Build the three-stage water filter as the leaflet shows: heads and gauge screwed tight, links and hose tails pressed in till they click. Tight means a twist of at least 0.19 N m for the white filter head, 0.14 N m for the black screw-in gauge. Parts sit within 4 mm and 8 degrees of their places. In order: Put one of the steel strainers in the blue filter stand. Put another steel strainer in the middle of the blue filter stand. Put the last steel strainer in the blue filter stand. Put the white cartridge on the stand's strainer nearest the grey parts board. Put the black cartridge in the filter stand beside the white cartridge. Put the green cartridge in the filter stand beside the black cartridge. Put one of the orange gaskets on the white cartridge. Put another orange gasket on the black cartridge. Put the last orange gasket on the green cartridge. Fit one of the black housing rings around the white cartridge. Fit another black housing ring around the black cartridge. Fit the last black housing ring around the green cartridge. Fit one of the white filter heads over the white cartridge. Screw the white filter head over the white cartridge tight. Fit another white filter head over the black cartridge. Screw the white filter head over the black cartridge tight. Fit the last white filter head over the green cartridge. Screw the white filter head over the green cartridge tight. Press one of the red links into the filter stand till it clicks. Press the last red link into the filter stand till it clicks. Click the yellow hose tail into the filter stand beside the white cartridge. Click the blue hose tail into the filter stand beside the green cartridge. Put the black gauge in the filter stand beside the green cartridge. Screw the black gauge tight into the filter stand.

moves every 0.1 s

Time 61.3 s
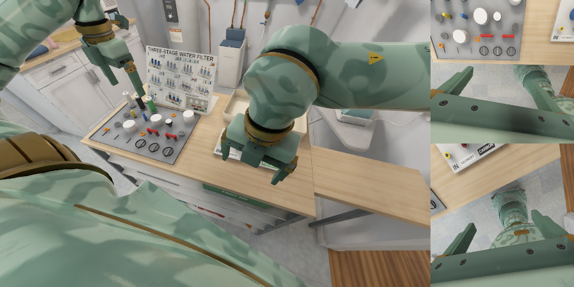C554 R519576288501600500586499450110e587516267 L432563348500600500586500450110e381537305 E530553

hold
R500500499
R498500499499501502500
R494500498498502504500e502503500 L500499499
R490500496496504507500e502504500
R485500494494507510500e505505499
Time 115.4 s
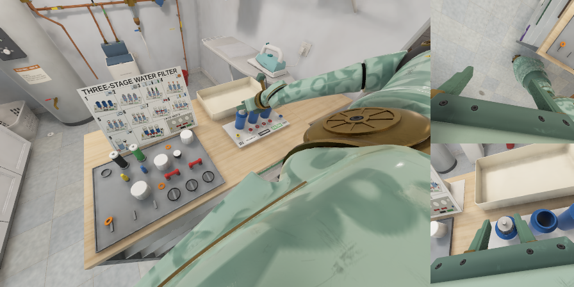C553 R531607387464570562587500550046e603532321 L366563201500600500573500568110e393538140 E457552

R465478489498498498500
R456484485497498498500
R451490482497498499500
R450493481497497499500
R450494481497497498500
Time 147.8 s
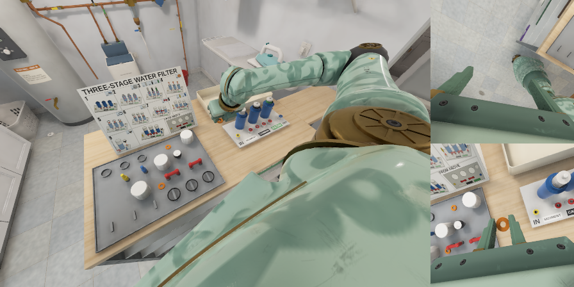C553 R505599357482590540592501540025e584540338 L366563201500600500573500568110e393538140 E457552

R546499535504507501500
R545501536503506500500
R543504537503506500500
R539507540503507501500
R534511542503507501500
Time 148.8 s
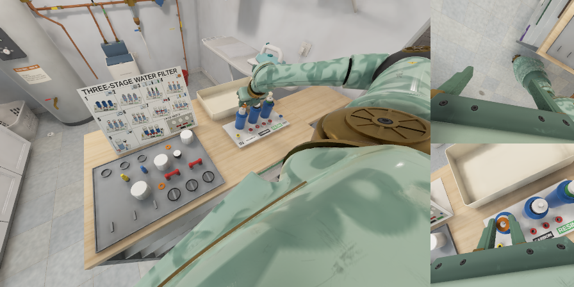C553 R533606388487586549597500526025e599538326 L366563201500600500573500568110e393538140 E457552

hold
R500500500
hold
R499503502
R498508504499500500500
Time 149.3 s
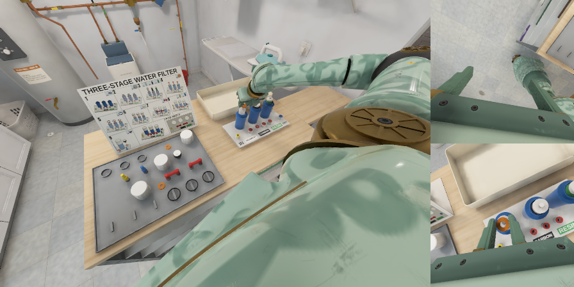C553 R532607389487586549597500526025e599538326 L366563201500600500573500568110e393538140 E457552

R498511504498500500500
R500512502
R501508500
R501505499
hold
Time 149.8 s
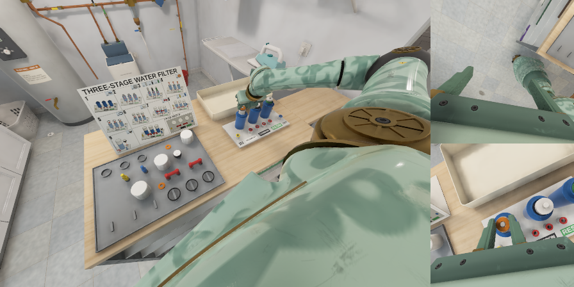C553 R532611390487587548597500526026e597539328 L366563201500600500573500568110e393538140 E457552

hold
hold
R499501500500500500512
hold
R500501500
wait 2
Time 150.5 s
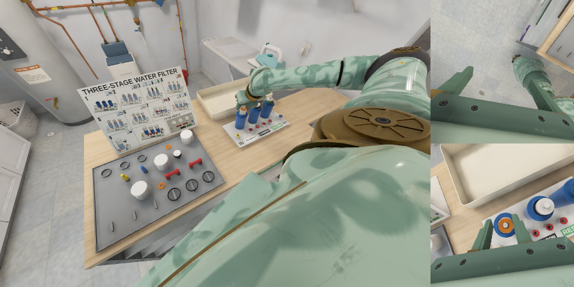C553 R532611389487587548597500526038e597539328 L366563201500600500573500568110e393538140 E457552

hold
hold
R501497500
R500493498
R498490484499500500500
R495490469497500499500
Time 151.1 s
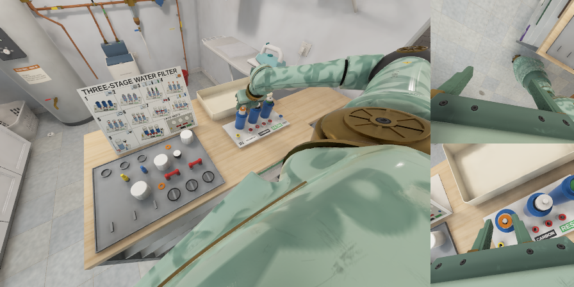C553 R531608385488587547597500526038e598538326 L366563201500600500573500568110e393538140 E457552

R485492459496500499500
R473495457494500499500
R464499459493500498500
R460502462493500498504
R458504464493500498500e465507529
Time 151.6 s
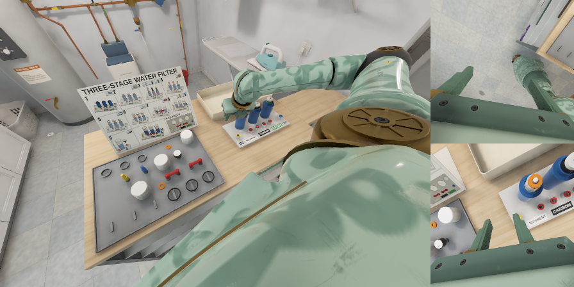C553 R515607364490592538597500526042e592540332 L366563201500600500573500568110e393537140 E457552

R457504465493500498500e460505529
R457504467493500498500
R457508466493500499500
R457508467493500499500
R457509467493500498500
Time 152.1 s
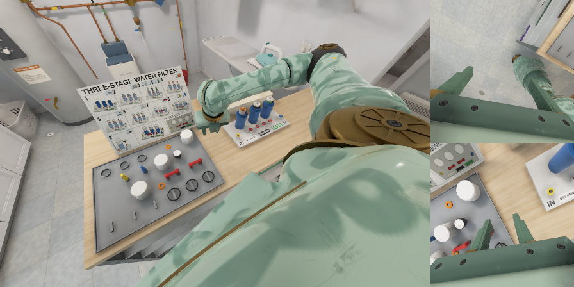C553 R492610347493596527597500525042e568543346 L366563201500600500573500568110e393537140 E457552

R457510466493499498500
R458511466493499499500
R459511466493500499500
R460512465493500499500
R460513465493500499500
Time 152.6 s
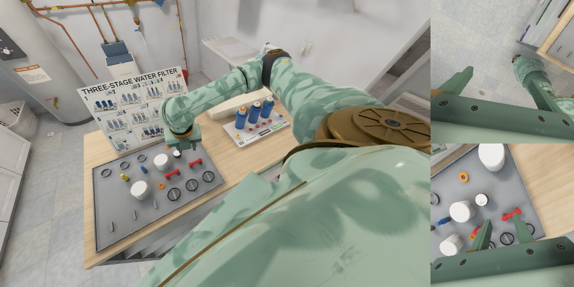C553 R470616329497599515597500526042e539547350 L366563201500600500573500568110e393537140 E457552

R460515465493500499500
R462517464493500499500
R464519464493499499500
R466522465493499499500
R469526467494500499500
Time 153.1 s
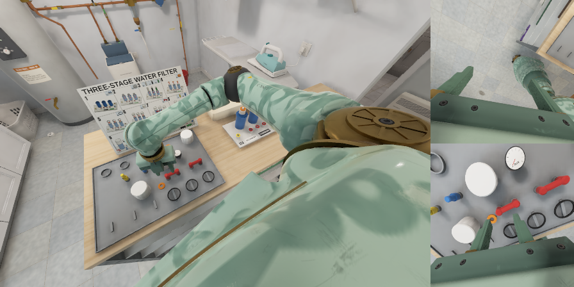C553 R450627311500600503597499526042e514555343 L366563201500600500573500568110e393537140 E457552

R477528475496500500500
R486526484497500501500
R494516493
R499506499
hold
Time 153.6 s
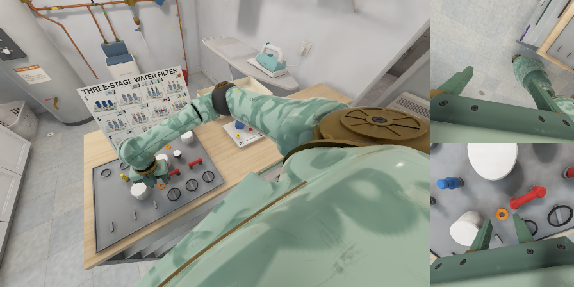C553 R445636305500600500597500526042e507562337 L366563201500600500573500568110e393537140 E457552

hold
R499511501
R499521502
R500519502
R500510501501500500500
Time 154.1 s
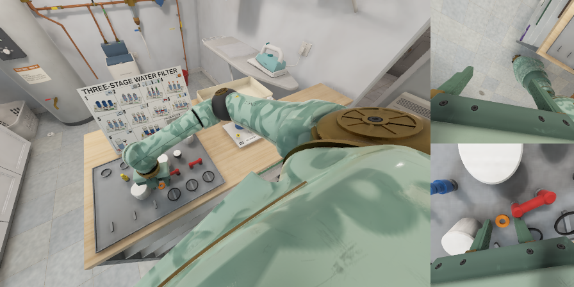C553 R445643306500600500597500526042e507566336 L366563201500600500573500568110e393537140 E457552

R500503500
hold
hold
R500500500499500500482
hold
hold
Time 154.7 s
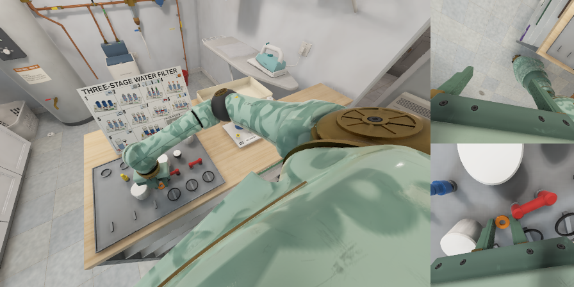C553 R444643306500600500597500526026e506567336 L366563201500600500573500568110e393537140 E457552

R500501499
hold
hold
R500496499500500500497
R501490500
R503478503500500500496
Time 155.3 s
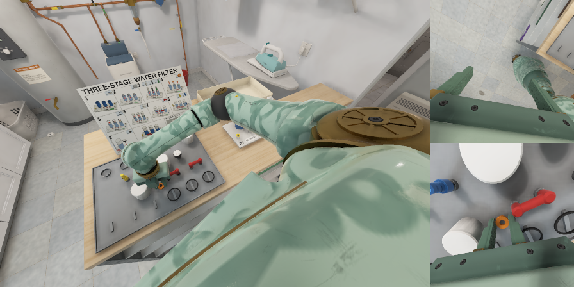C553 R445641306500600500597500526025e507566336 L366563201500600500573500568110e393537140 E457552

R507466506500500500509
R514459512500500500490
R522457519
R528460525
R530466526
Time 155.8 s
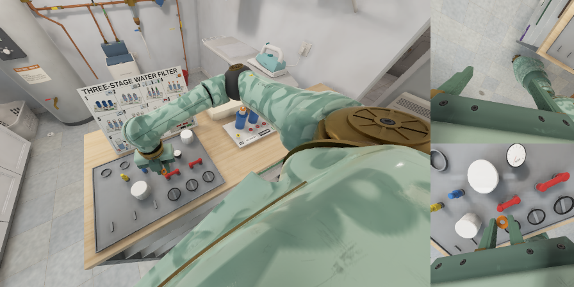C553 R453621313499600500597501526021e517552345 L366563201500600500573500568110e393537140 E457552

R519480517
R507493506
hold
hold
hold
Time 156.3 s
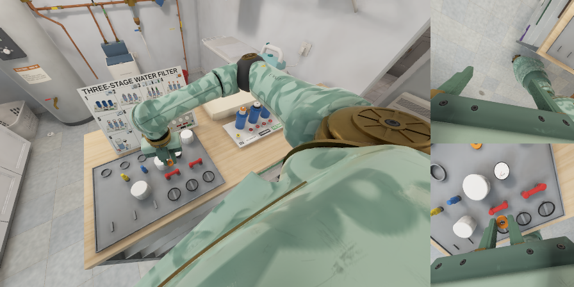C553 R458616317500600500597500526021e523549347 L366563201500600500573500568110e393537140 E457552

R492503492
R482508483
R476519478
R475530478
R479538482
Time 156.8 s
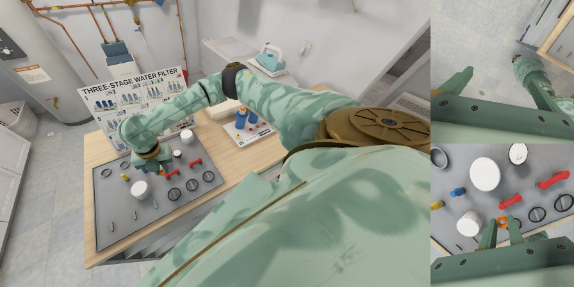C553 R449624310501600500597499526021e511554342 L366563201500600500573500568110e393537140 E457552

R485539486
R492530492
R497520497
R500514500
R501512500
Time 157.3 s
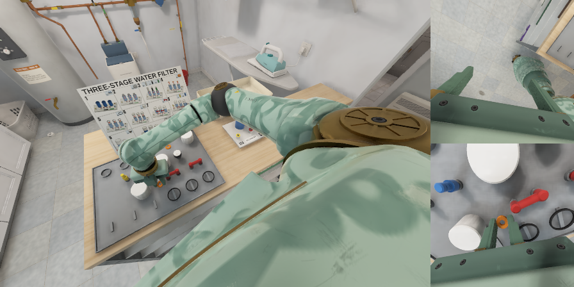C553 R444638306500600500597500526021e506563337 L366563201500600500573500568110e393537140 E457552

R500510500
R500509500
hold
hold
hold
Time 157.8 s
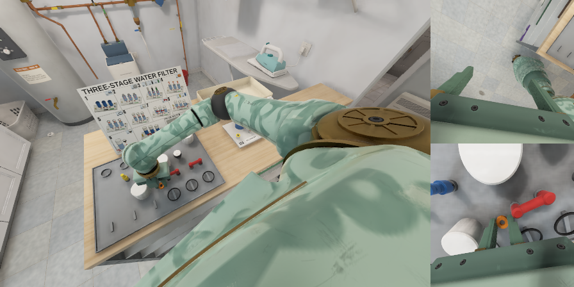C553 R445642306500600500597500526021e506566336 L366563201500600500573500568110e393537140 E457552

R500500500
R500500500500500500521
hold
hold
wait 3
R500502499
